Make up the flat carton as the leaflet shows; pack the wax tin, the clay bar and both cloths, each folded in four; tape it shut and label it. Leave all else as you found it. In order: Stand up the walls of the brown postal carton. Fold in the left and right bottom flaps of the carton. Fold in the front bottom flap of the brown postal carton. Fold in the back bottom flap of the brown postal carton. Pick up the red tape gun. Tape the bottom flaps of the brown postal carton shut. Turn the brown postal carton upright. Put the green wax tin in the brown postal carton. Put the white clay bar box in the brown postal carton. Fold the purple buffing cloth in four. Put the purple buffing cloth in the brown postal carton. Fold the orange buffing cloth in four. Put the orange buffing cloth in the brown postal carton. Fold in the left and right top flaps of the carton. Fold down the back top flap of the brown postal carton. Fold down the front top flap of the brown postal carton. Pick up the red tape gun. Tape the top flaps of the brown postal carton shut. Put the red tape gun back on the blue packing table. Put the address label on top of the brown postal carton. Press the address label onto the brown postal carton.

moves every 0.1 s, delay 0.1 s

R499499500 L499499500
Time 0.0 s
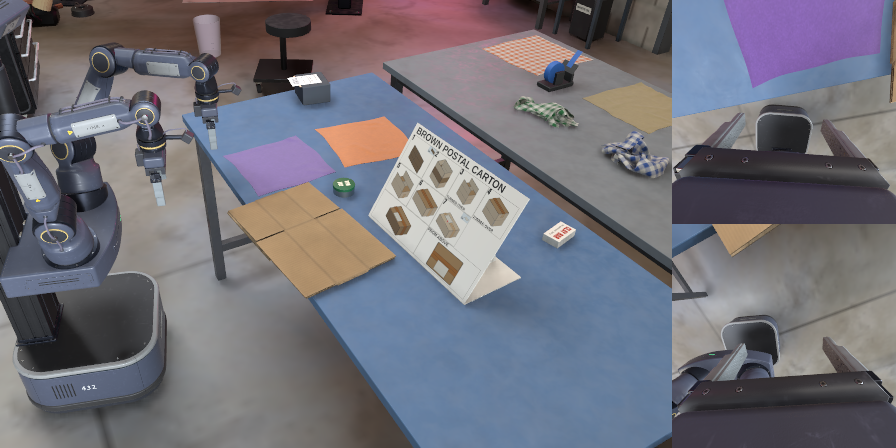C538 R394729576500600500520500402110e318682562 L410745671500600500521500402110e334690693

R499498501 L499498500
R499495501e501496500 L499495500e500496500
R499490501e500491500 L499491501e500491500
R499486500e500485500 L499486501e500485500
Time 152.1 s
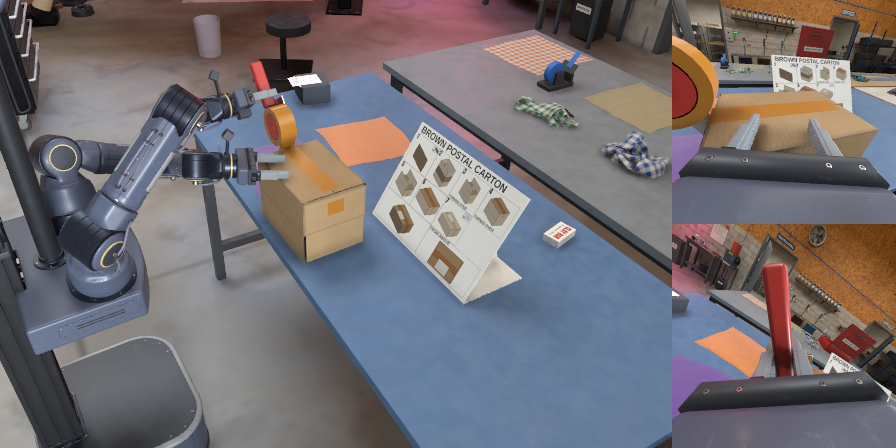C538 R462696652585500552541438433022e419659552 L473721595597513520520500402070e383749645

R504494492
R501498496
hold
hold
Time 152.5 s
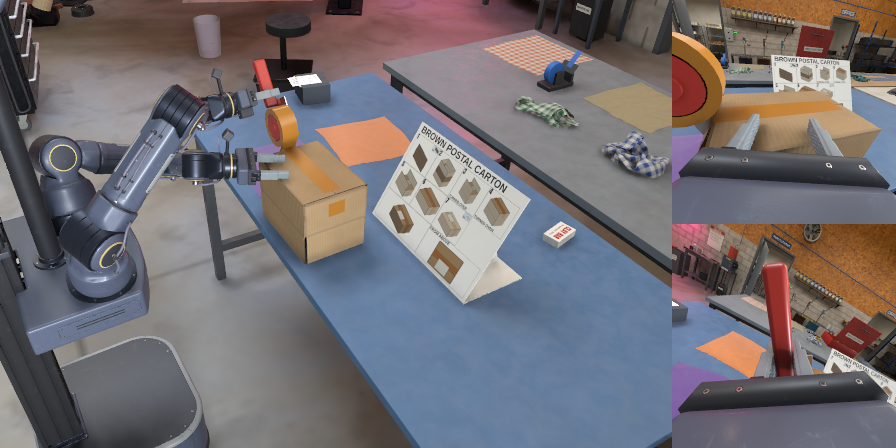C538 R464694649585500552544444429022e420658549 L473721595597513520520500402070e383749645

R495504507494500496500
R490509514489500493500
R486512519487500492500
R486511519488500492500
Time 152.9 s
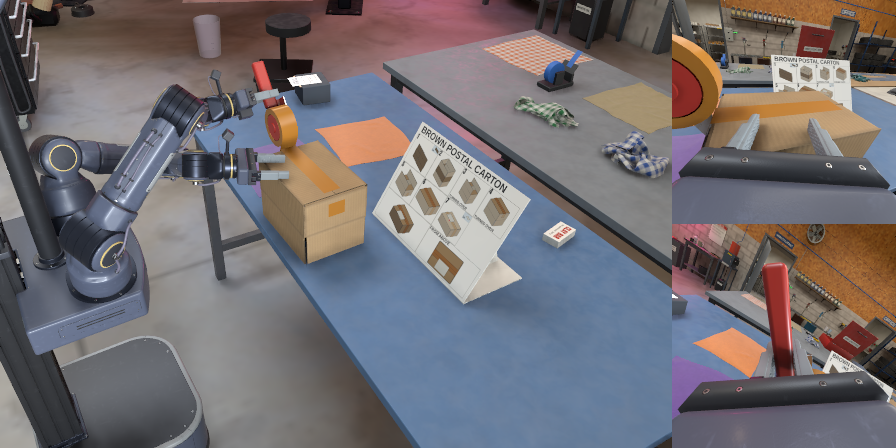C538 R462697652585500552541437434022e419659553 L473721595597513520520500402070e383749645

R486511519488499492500e494512521
R487511519487499492500
R487511519487500492500
R487510517488500492500
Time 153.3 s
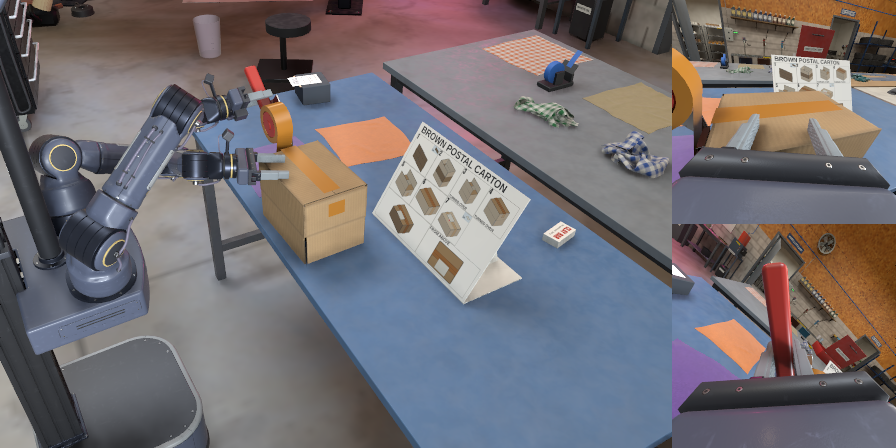C538 R457702660585500552533423446022e415664561 L473721595597513520520500402070e383749645

R491506511492500495500
hold
hold
hold
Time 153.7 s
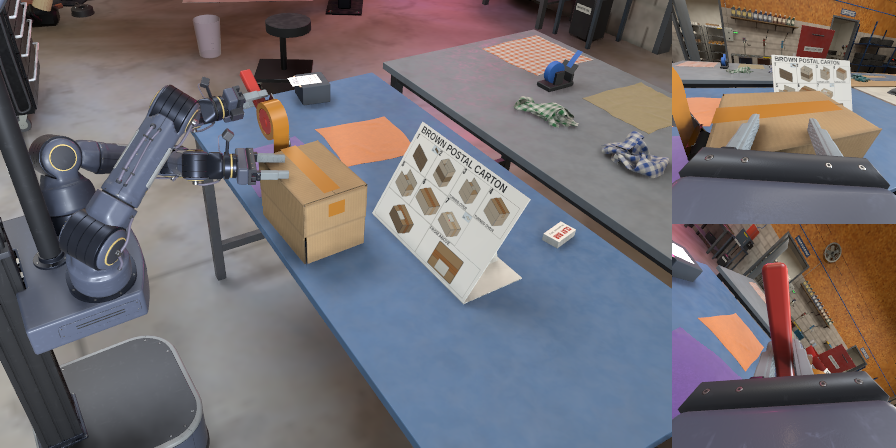C538 R454705665585500552528415455022e412666567 L473721595597513520520500402070e383749645

R503493493503500501500 Le500497502
R507488487506500503500 L499503499e500493505
R509485483508500505500 Le500491506
R509484483508500505500 L500504499
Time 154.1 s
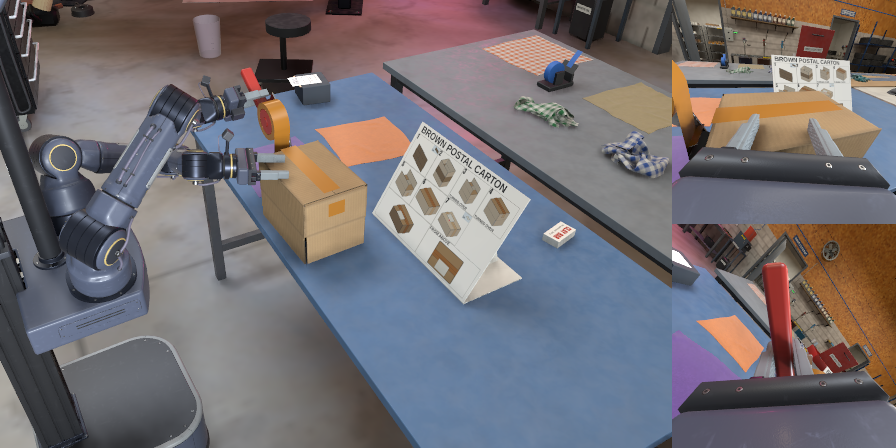C538 R455703663585500552530418451022e413665564 L473721595597513520520500402070e383747646

R509484485508500505500 Le500491505
R509485485508500505500
R509485484509500505500 L500505499e500489506
R508485484508500504500 Le500490505
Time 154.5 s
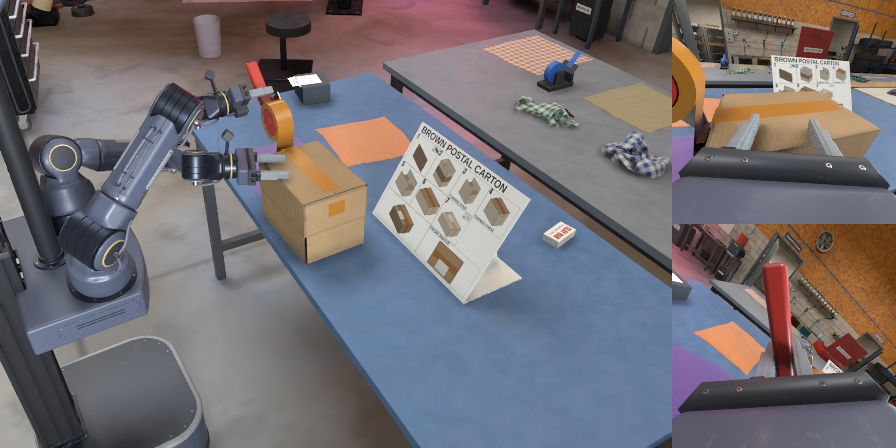C538 R459697657585500552537428441022e416661557 L473721595597512520520500402070e383744648

R506489488505500503500
R504494493502500501500
R502498496501500500500 L500505500
R501497496501500500500
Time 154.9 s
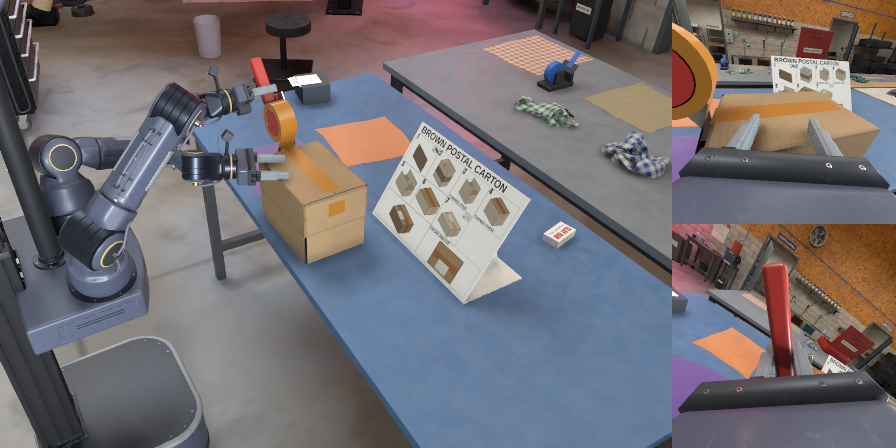C538 R462693652585500552540436435022e418658552 L473721595597512520520500402070e383741649

R501497496
R501497496500500500500
R502498496500500500500
R502497496501500500500
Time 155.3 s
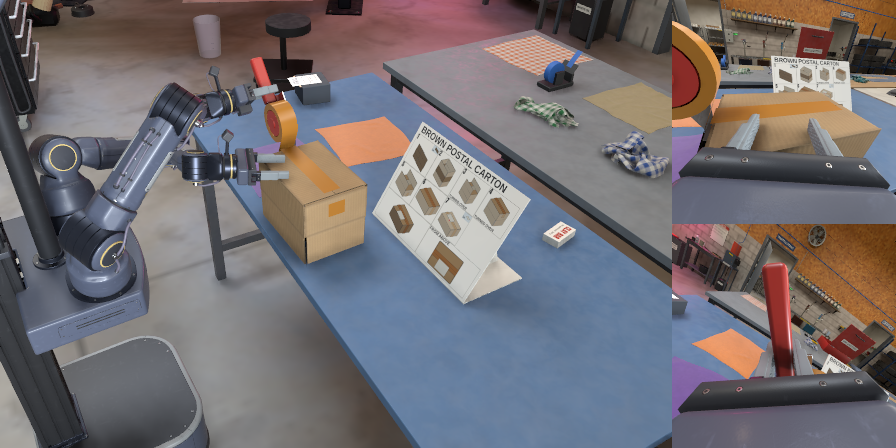C538 R462693651585500552541437434022e418657550 L473721595597512520520500402070e383741649

R502497496501500500500
R501497495
R501497495500500500500
R502497495500500500500
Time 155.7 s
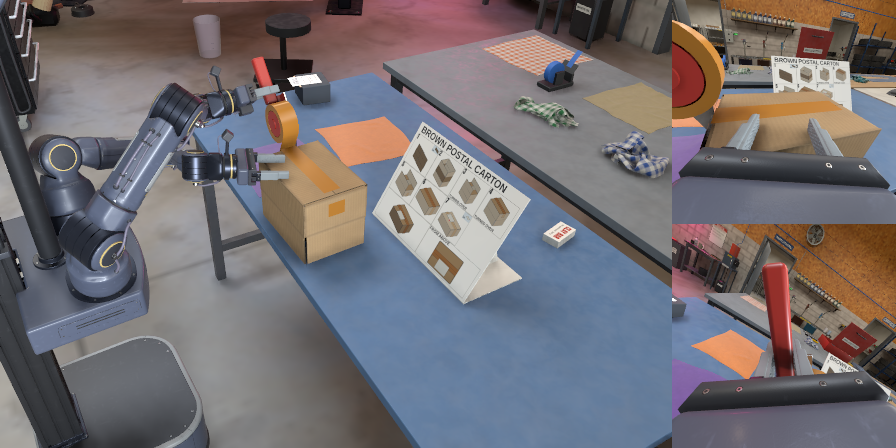C538 R463692650585500553542440432022e419657549 L473721595597512520520500402070e383741649

R503497495500501500500
R502496495500501500500
R502496495500500500500
R502495495500500500500
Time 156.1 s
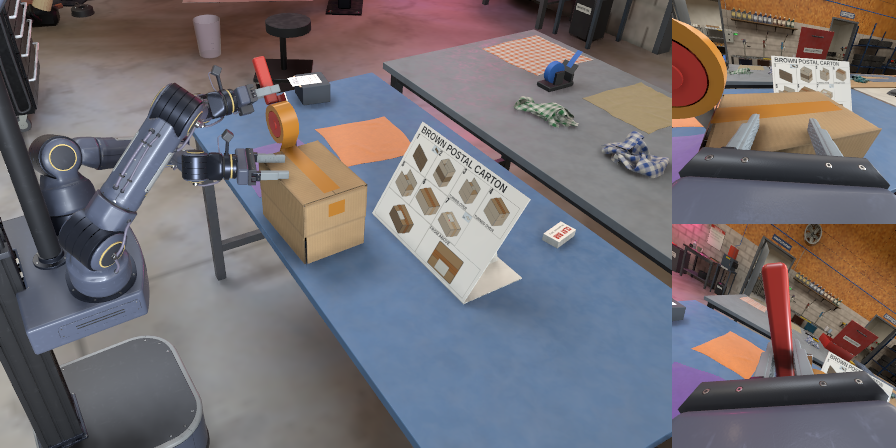C538 R464691648585500552542442430022e419656548 L473721595597512520520500402070e383741649

R502495495
R502495495499500500500
R502495495499500500500
R502495495500500500500
